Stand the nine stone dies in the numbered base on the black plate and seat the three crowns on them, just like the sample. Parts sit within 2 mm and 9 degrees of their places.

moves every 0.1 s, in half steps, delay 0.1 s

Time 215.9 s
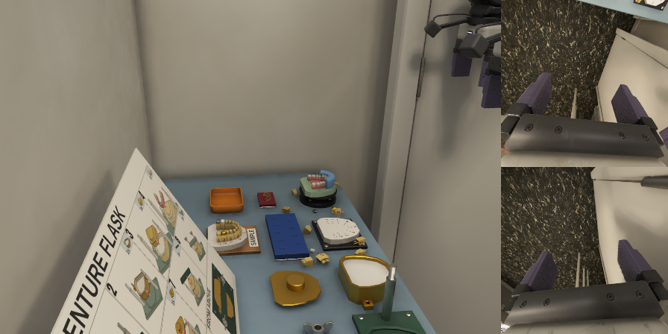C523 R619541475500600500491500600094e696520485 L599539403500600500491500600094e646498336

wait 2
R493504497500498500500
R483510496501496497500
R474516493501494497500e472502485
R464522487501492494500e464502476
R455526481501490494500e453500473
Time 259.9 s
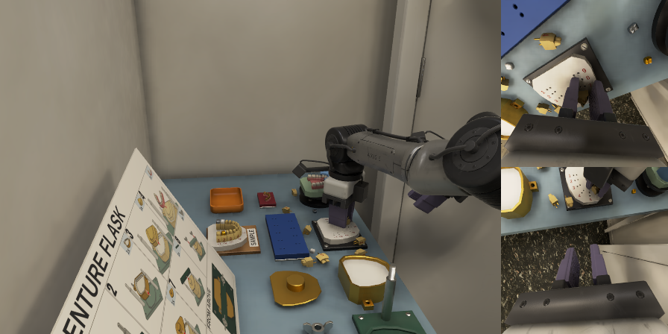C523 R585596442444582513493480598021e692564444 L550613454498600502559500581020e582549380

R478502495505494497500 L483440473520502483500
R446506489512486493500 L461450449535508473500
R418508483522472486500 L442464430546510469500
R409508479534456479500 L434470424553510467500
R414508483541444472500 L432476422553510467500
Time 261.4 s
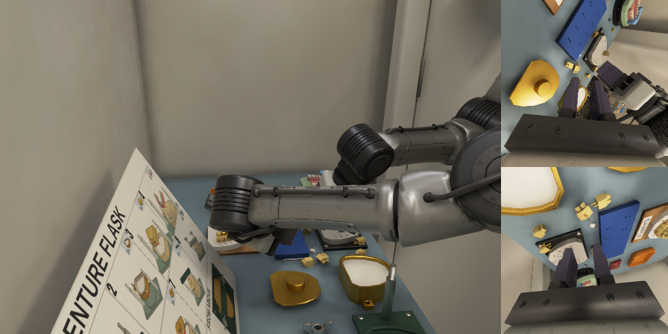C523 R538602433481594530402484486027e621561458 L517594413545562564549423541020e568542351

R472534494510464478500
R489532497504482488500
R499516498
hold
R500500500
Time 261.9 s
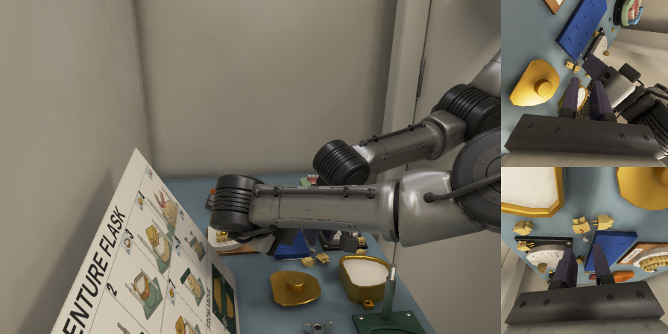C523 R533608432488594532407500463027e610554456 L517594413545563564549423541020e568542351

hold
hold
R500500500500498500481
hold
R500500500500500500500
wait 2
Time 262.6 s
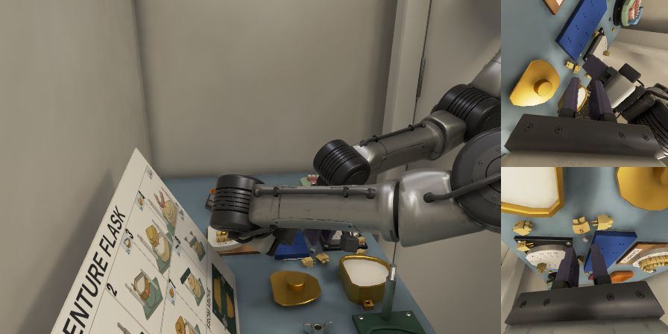C523 R533608432487594532407500463017e610554457 L517594413545563564549423541020e568542351

hold
R500500500500498500500
R496504500500492500500
R492506503500488500500
R494504501500490500500
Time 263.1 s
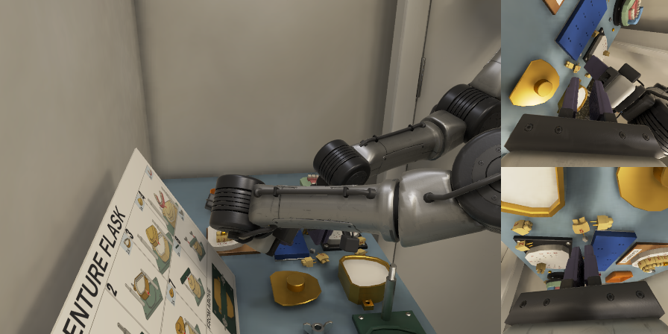C523 R533608432486594531408500460006e610554457 L517594413545563564549423541020e568542351

hold
hold
hold
R500506500
R500510500
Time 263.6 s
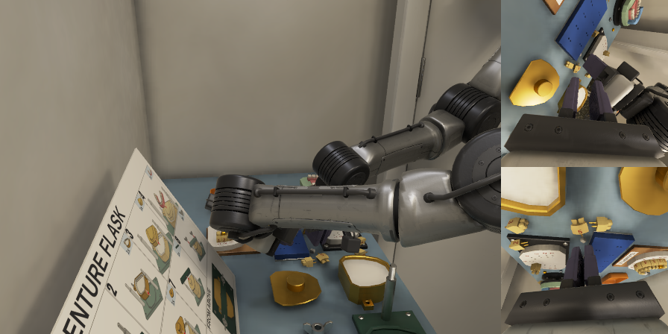C523 R532609432485594531410500456006e610554457 L517594413545563564549423541020e568542351

R499512498
R499512498
R500512500
R501510502
R501512502
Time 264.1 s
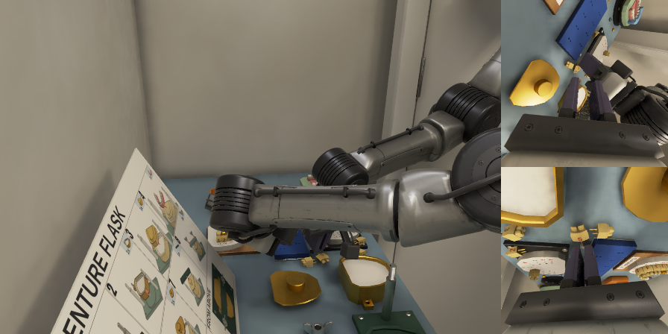C523 R532612432485594531410500456006e609554457 L517594413545563564549423541020e568542351

R500512500
R499510498
R500506500
R500504500
hold
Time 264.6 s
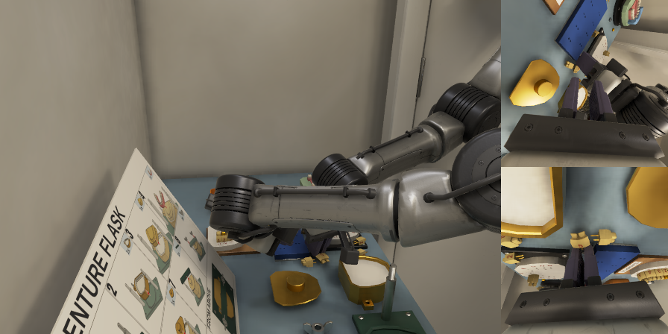C523 R532615432485594531410500457006e609554456 L517594413545563564549423541020e568542351

hold
hold
R500502500500500500495
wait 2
R500500500
R500498500
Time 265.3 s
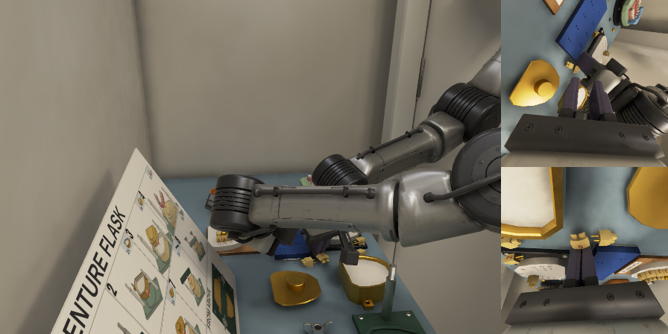C523 R532615432485594531410500457001e609554456 L517594413545563564549423541020e568542351

R500484500
R499468503497502502500 L505498504500498500500
R500456512482512509500 L526496524499490503500
R501454525465524515500 L549496545501480506500
R507464538452534518500 L569494561504464510500
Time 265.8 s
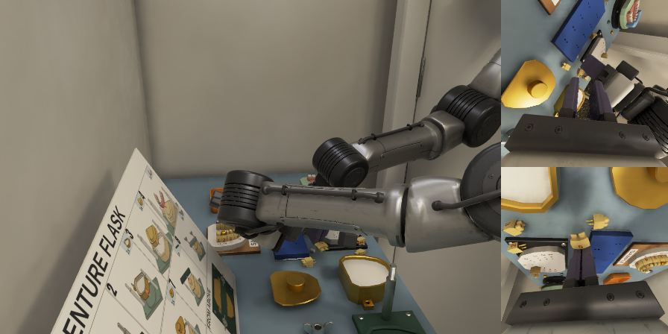C523 R532607433482596523408492462001e611555459 L520593417541564565548424544020e570544349

R508476547445538518500e561534533 L571492569506450513500
R503480550440540514500 L572494570510444513500
R498480553440540509500 L565502570512446511500
R505486561454532505500 L536508562510462508500
R504486556466522502500 L515516550506480506500
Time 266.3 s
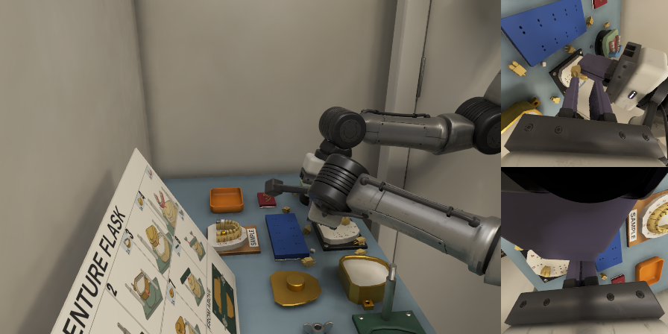C523 R533601446472594482404472505001e626563468 L537592434501561579533425557020e595561342

R500492533 L501512528
R497496511496504500500
R501500497
R502502496500500500500 L501502497
L502502503
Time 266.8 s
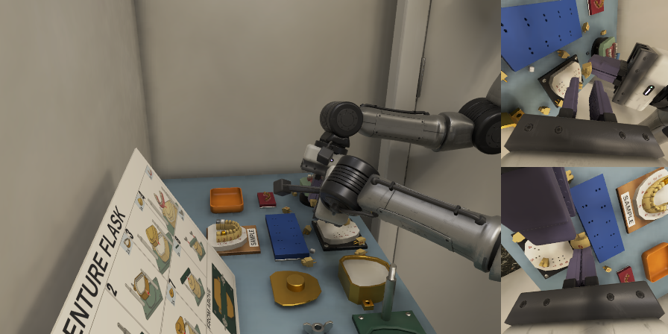C523 R534600452470592474405473515001e629565472 L538594439496560580531425558020e599563346

L499506513498500501500
L494512518497502502500
L497514521497502502500
L498514520
L500512514
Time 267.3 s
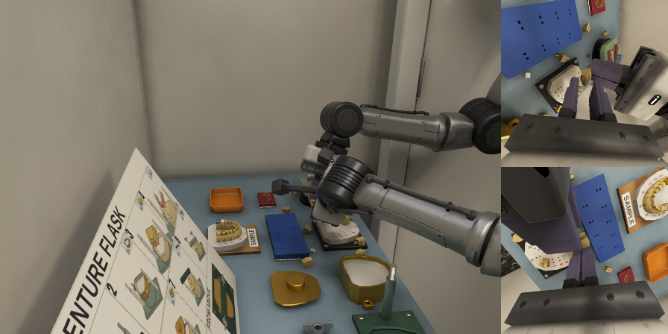C523 R534600452470592474405473515001e629565472 L538597443496561579533426559020e598563349

R500500500 L499508510
L499504506
L499502503500500500488
L501502502
hold
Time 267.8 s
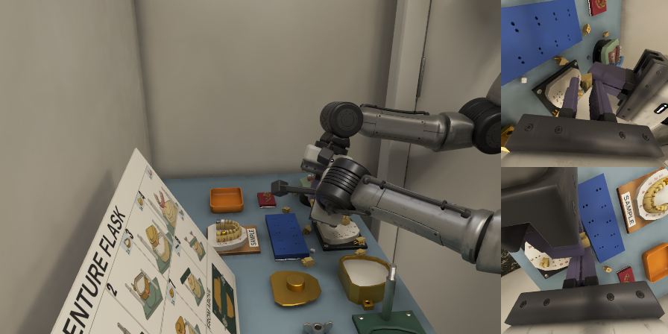C523 R534600452470592474405473515001e629565472 L537598445496561579533426559020e597563351

hold
L500500500
hold
R500500500500500500510
R500500500500500500509
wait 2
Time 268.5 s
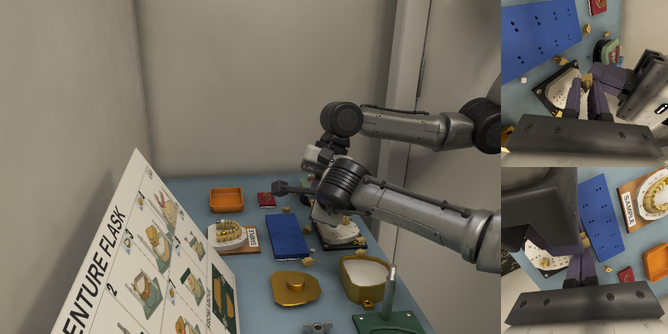C523 R534600452470592474405473515003e629565472 L537598445496561579532426559014e597563352

hold
hold
R500498504499504498500 L501498497498502501500
R508492524496522493500 L510494489489510512500
R516488544494542487518 L516488481474520523500
R521488548494564483500e517508475 L523490483464532529500
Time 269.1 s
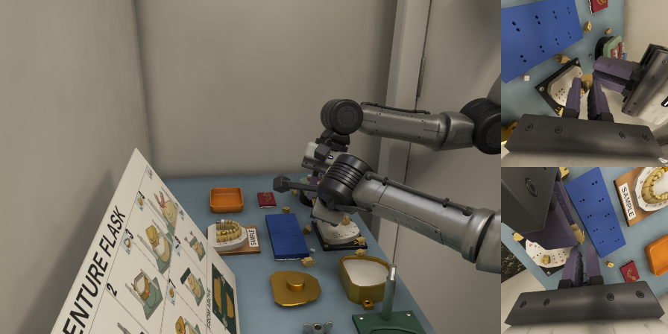C523 R535599455470592475406476526009e630565472 L539597444496566575540432562014e597562350

R520490544493578481500e514508458 L527498490459538533500
R518492541491584482500e511506453 L527502495456544532500
R519494542492586484500e508502453 L528504496456546528500
R520494544493588488500 L528504499455550523500
R523494545494588490500 L528506499456550520500
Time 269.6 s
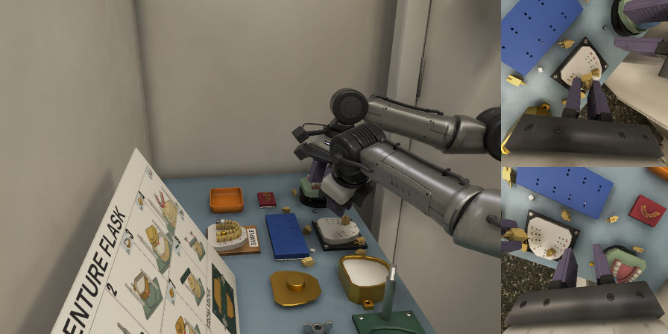C523 R540597466472595488439492579027e633566462 L545597441498587550574468560014e588558348

R525492548493588493500e509500476 L529510501456552516500
R526490552494584494500e507500489 L528514504456554513500
R529492557495570496500 L527520509458554508500
R526492552497552499500 L525528510460550504500
R517494532500528500500 L516540514475532501500
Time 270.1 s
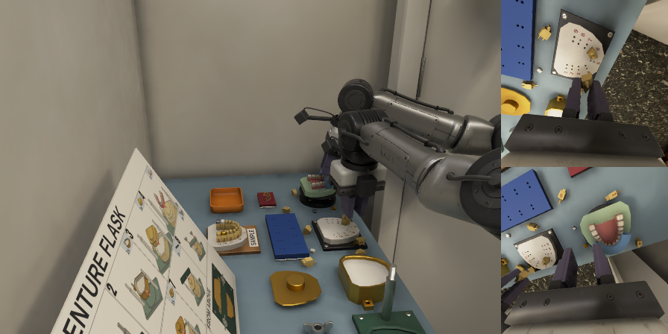C523 R547594481474597504515500599027e635566456 L553601442500600508598499518014e578551359

L506544517490514499500
L502530511
L499510503
hold
hold
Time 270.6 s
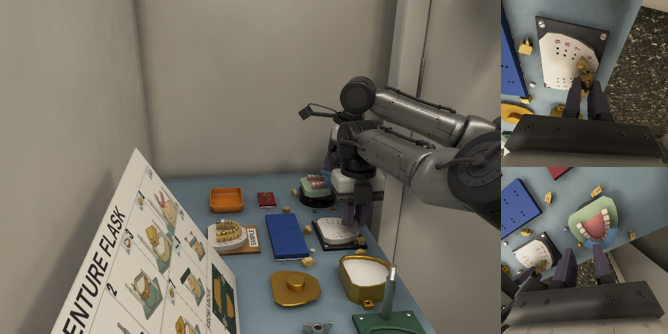C523 R549594484475597506522500597027e636566455 L555608445500600500600499508014e578549368

hold
hold
hold
L498500501
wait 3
L500502500
L499504498497498499500
L501506497
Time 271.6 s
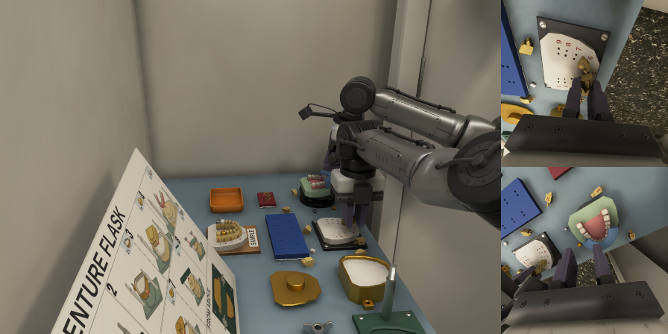C523 R548594484475597506522500598027e636566455 L554609445501600500600499508014e578549368

L499506498
L499508498
L500506500
hold
hold
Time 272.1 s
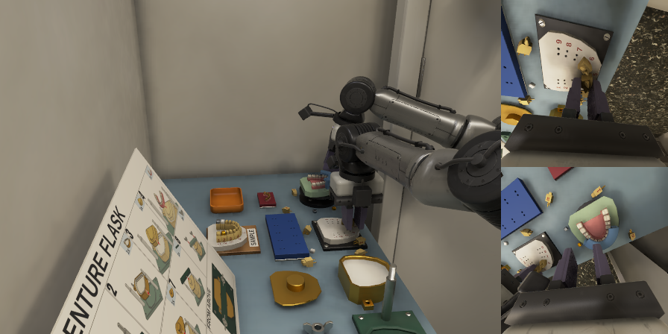C523 R548594483475597506522500598027e636566455 L554610445501600499600499509014e578549369

hold
L502500499
L501498502
L500498507502500499500
L498498508
L499500506
L501502502
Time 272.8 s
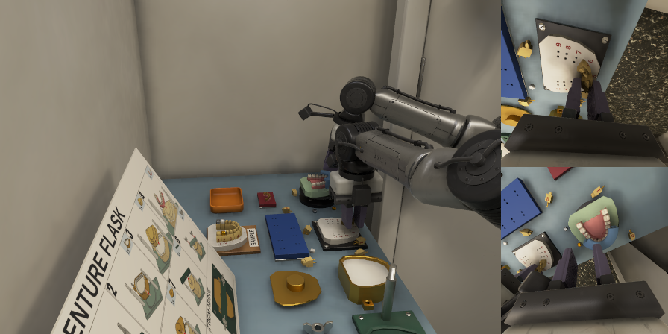C523 R548594484475597506522500598027e636566455 L554610446501600500600499509014e579549369

L501504502
L500508500
L500510500
L500514500
L501512502
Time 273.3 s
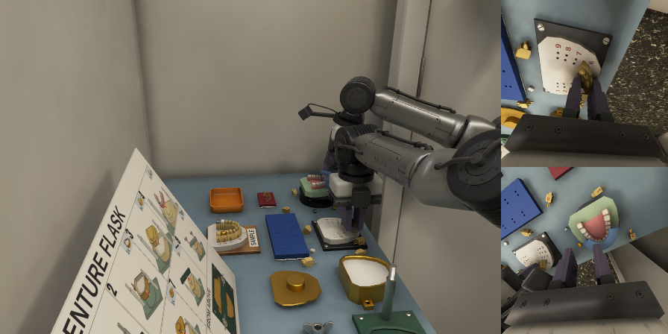C523 R548594483475597506522500598027e636566455 L554611446501600500600499509014e579550370

L501508502
hold
hold
L500500500
hold
hold
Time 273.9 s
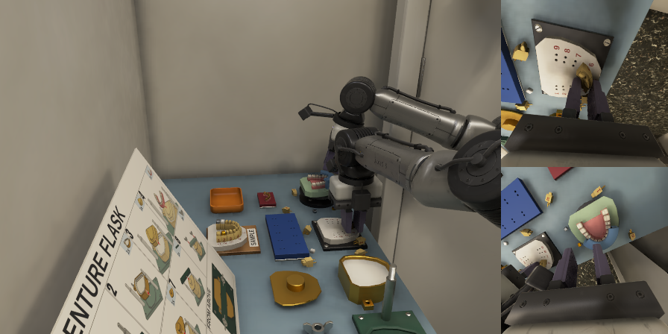C523 R548594484475597506522500598027e636566455 L554612446501600500600499509014e579550370

hold
L501500502500500500510
L501500502500500500506
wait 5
L500500500
R500500500500500500494 L499494498
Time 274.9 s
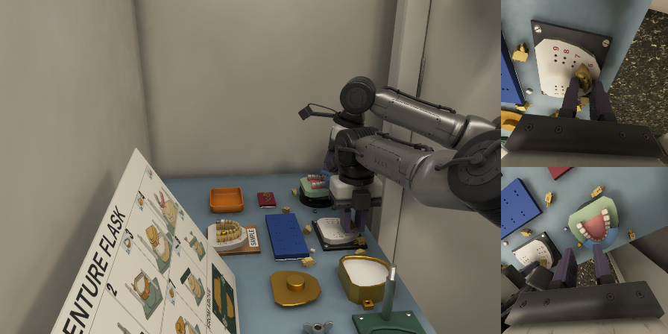C523 R549594484475597506522500598027e636566455 L554612446501600500600499509020e579550370

L499480498
L494466501502492503505
L479452508505474511500
L464450513510456520500
L451464516518440524500
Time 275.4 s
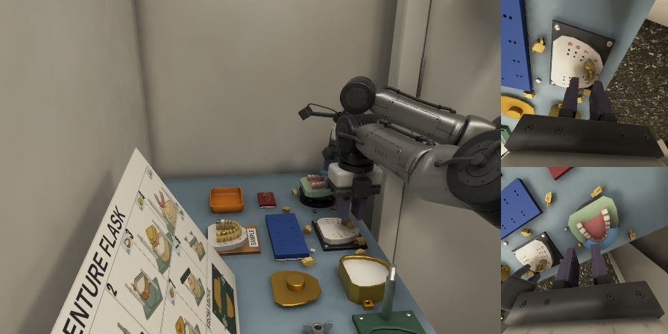C523 R549594484475597506522500598021e636566455 L551604447495600502598504521020e578549368

L444484516523432526500
L442496517528428525500
L442502520532428525500
L443508519536432524500
L450518517535440523500
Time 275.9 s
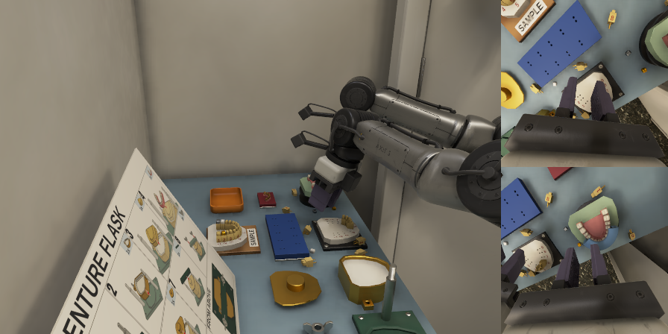C523 R548594484475597506522500598021e636566455 L538601451471595513568511572025e582552369

L462536512528456515500
L479540508519474507500
L492524503508490505500
hold
hold
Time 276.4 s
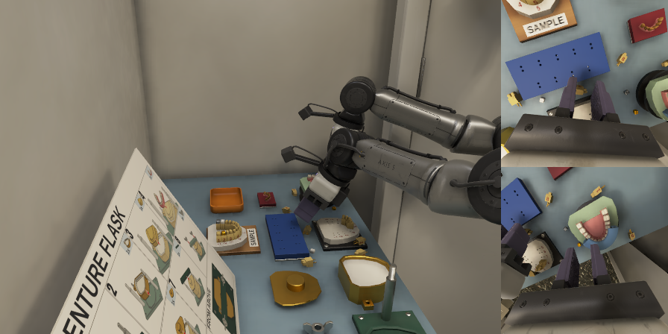C523 R548594484475597506522500598021e636566455 L529607454454587519538500592025e588555373

hold
L500502500
L500508500500498500500
L499512498500496500500
L499512498502496499500
L499510498502496499500
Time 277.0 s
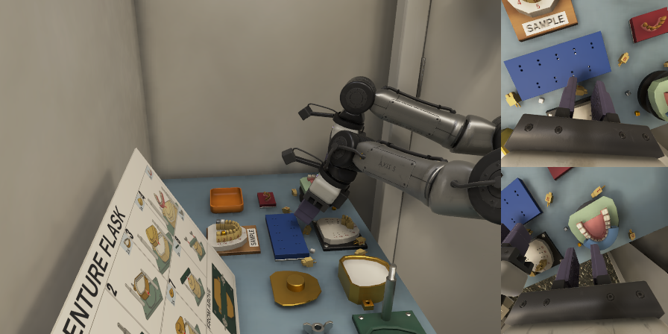C523 R548594484475597506522500598021e636566455 L529609454453587519538500593025e589555374

L499510498
L500512500
L500512500
L500512500
L500512500
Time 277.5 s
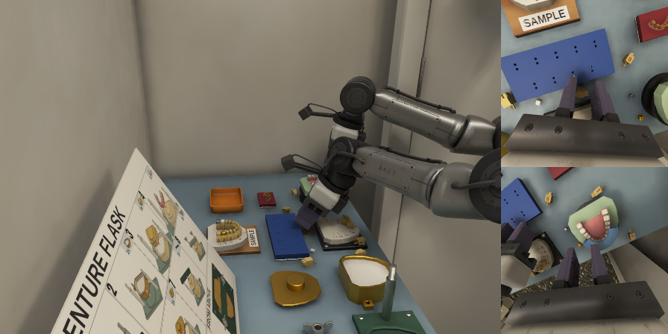C523 R548594484475597506522500598021e636566455 L529612453453587518536499593025e589555375

L500510500e495496503
L498508501e494496501
L497506499
hold
L500500500
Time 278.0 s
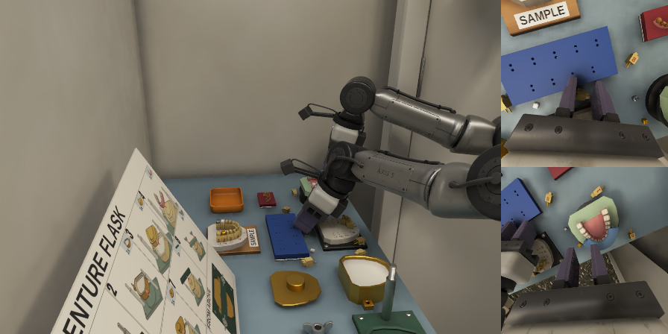C523 R549594484475597506522500598021e636566455 L529614453453587518536500593025e589555375

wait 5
L502500499
L502500499500500500488
hold
hold
hold
L500498500
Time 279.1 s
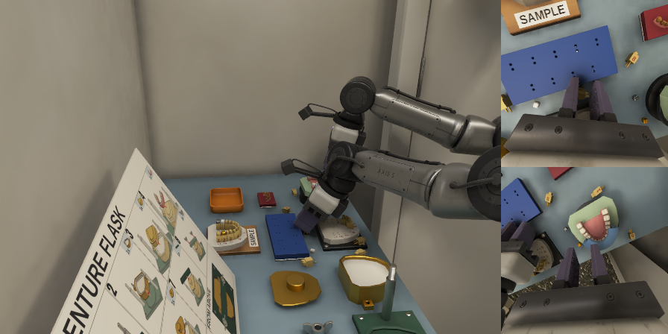C523 R548594484475597506522500598021e636566455 L529614453453587518536500593020e589555375

L500484500
L497464499500500500490
L479442497
L461436491
L458466489498500501500
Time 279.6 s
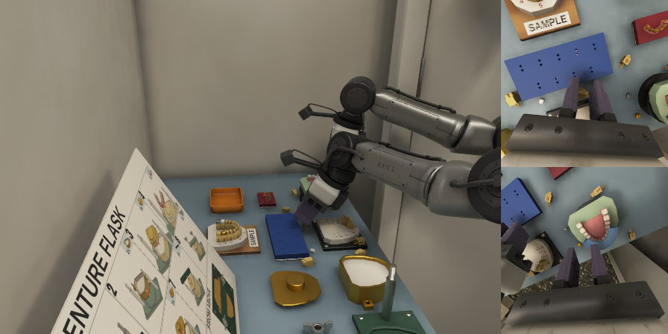C523 R549594484475597506522500598021e636566455 L528607453453587518536500593020e587555373

L466506491
L482520494
hold
hold
hold
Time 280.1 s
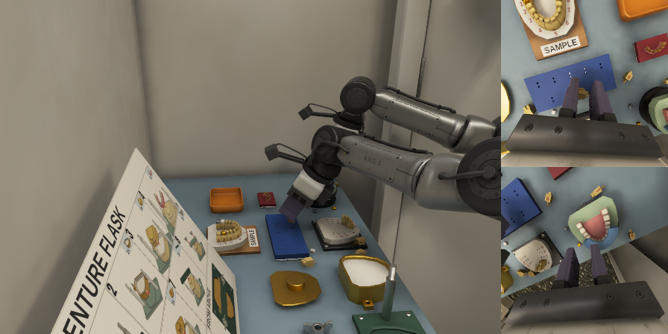C523 R549594484475597506522500598021e636566455 L521605451453587518536500593020e584552373

L500512500
L498522501
L499524503
L501518502
L500512500
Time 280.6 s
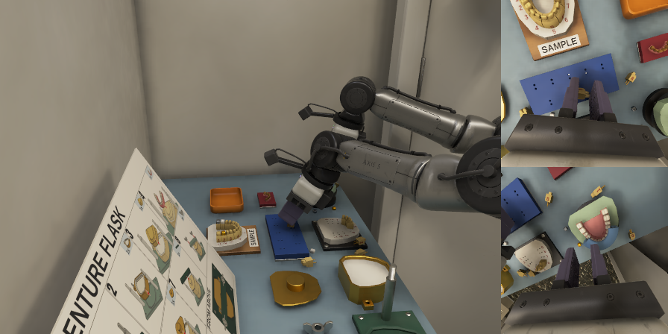C523 R549594484475597506522500598021e636566455 L520608451453587518536500593020e584552375

L499508498500500500510
L499504498500500500505
hold
hold
hold
